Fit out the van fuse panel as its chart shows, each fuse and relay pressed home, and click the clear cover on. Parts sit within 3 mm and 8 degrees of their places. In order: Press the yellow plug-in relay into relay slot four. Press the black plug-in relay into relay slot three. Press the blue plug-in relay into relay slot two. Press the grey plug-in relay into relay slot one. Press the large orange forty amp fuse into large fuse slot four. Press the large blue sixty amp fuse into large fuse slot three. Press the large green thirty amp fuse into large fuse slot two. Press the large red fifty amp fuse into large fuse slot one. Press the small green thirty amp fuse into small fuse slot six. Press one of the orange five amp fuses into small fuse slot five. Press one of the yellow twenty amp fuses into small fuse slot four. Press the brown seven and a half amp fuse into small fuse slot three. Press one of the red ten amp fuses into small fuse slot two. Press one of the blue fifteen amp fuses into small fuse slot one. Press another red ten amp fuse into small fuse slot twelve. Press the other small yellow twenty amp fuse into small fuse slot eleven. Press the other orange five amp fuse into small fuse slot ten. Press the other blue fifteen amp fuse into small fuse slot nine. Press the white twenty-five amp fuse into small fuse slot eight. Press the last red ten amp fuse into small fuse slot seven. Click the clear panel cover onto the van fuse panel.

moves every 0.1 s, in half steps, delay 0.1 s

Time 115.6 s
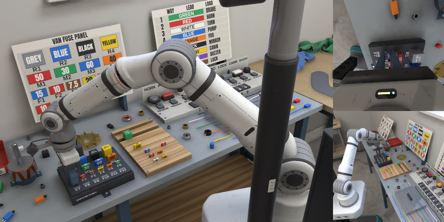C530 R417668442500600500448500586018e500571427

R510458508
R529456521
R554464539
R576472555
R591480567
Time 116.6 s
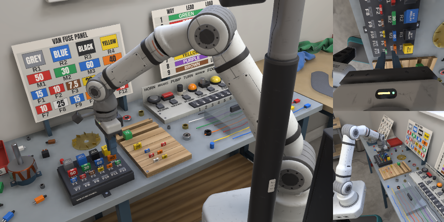C530 R451658466499600500448500586018e525553434

R595506568
R597508569
R595514568
R593520567
R586528563
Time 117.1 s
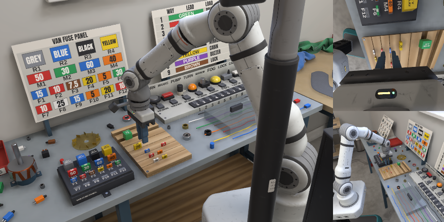C530 R475661482500600500448500586018e536549439

R572534554
R552534538
R529532521
R514522509
R504512501
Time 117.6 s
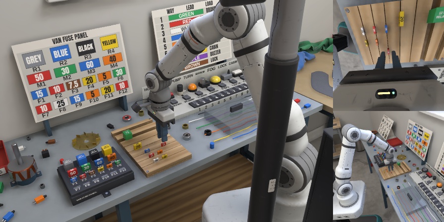C530 R487669491500600500448500585018e538550444

hold
hold
hold
R500512500
R500524500
R500528500
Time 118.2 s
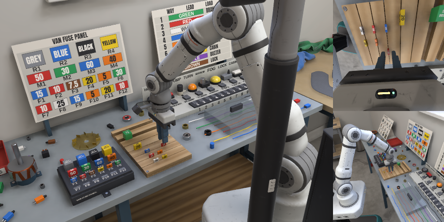C530 R487670490500600500448500585018e537550445

R500522500
hold
R500504500
hold
R500500500500500500482
hold
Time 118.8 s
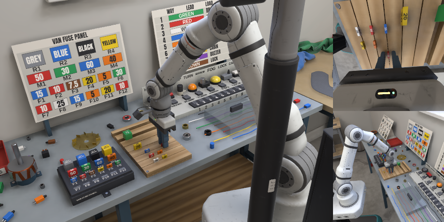C530 R487674491500600500448500585018e536551446

hold
hold
hold
hold
R498488499
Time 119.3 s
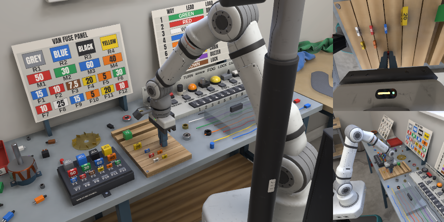C530 R487674490500600500448500585004e536551446

R499468497
R486446486
R470432466
R447436445
R436450428
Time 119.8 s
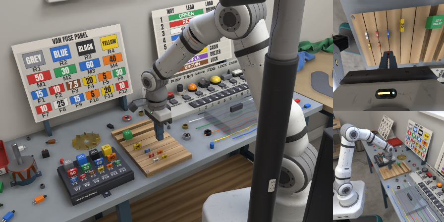C530 R482662485500600500448500586004e539548439

R427468421
R424484415
R422496417
R423508417
R431520424
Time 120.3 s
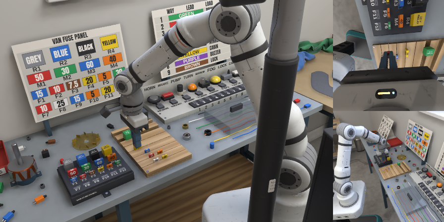C530 R462658465500600500448500586004e532549432

R444532437
R462536457
R478534477
R493524491
hold
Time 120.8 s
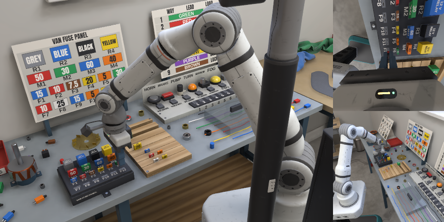C530 R453666455500600500448500586004e524553430

hold
hold
hold
R500504500
R500508500
R500512500
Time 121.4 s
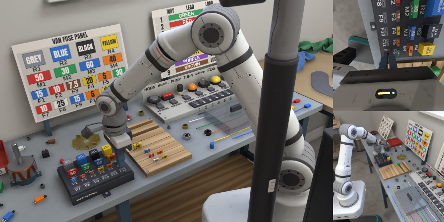C530 R453667455500600500448500586004e523553430

R500514500
R502520501
R502528501
R502530501
R500528500
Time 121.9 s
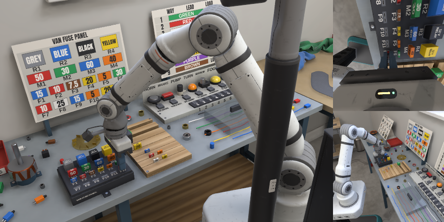C530 R453669455499600500448500586004e522554431

R500526500
hold
R500514500
R500502500
R500500500
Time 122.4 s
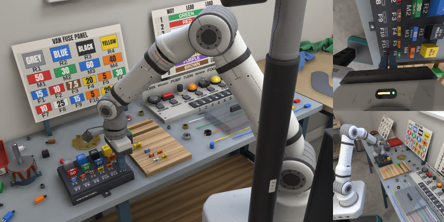C530 R453669455500600500448500585004e522554431

hold
hold
R500498500500500500514
hold
hold
hold
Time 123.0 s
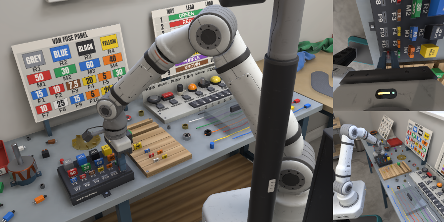C530 R453669455500600500448500586018e522554431

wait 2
R500490500
R500470500
R513456507
R534456518
R563468533
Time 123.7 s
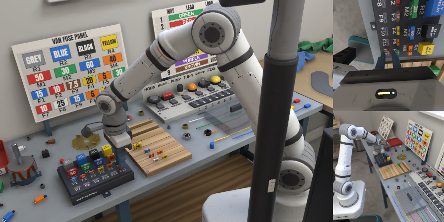C530 R455663456500600500448500585018e527551430

R586482546
R602496554
R608508556
R596522552
R583534542
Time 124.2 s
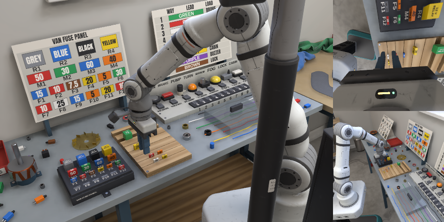C530 R478661467499600500448500586018e542545431

R557538531
R533534516
R513524507
R504514501
hold
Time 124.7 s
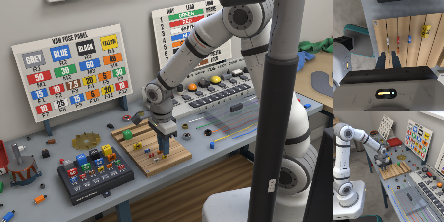C530 R488669472500600500448500585018e542546435

hold
hold
R500512500
R500524500
R500528500
R500522500
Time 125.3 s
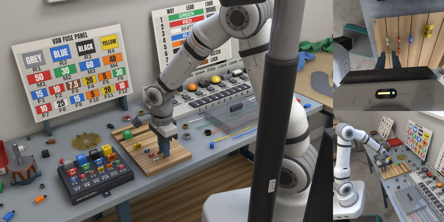C530 R488672472500600500448500585018e540547436

R500512500
hold
hold
R500498500500500500482
hold
hold
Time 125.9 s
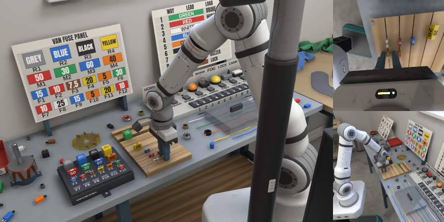C530 R488674472500600500448500585018e539547437

hold
hold
hold
R500498500
R498480499
